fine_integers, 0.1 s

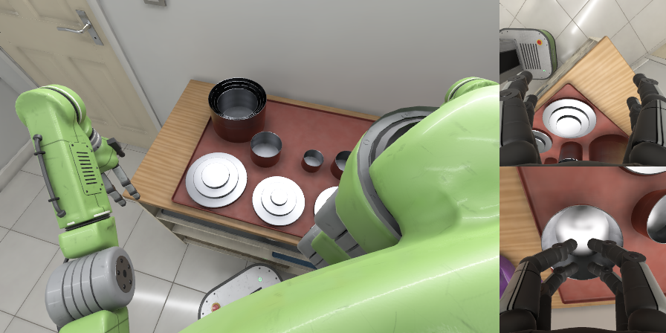R 181 -655 117, 0 0 -100, 78 63 0, 13, tips 18 -14 147, 18 14 147, -18 14 146, -18 -14 147. L 515 120 181, 0 0 -100, 100 0 0, 126, tips 18 74 147, 18 -74 147, -18 -74 147, -18 74 147. Base. Head -30 60. Camera 90 -36 740, 43 -25 -87, -50 -87 0
18089,-65528,11750,-13573,-28305,-16,1252,1842,-1427,14670,1842,1425,14658,-1842,1430,14644,-1842,-1439,14651,51487,12029,18066,-22227,-22160,9,12610,1842,7401,14657,1842,-7409,14653,-1842,-7408,14653,-1842,7409,14653,0,0,0,-5233,10484

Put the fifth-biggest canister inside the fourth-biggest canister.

18102,-65582,11449,-13573,-28305,-18,2050,1842,-2027,14670,1842,2025,14658,-1842,2030,14644,-1842,-1939,14651,51488,12027,18062,-22240,-22140,18,12610,1842,7402,14656,1842,-7410,14652,-1842,-7410,14652,-1843,7410,14652,-8,12,1,-5230,10482
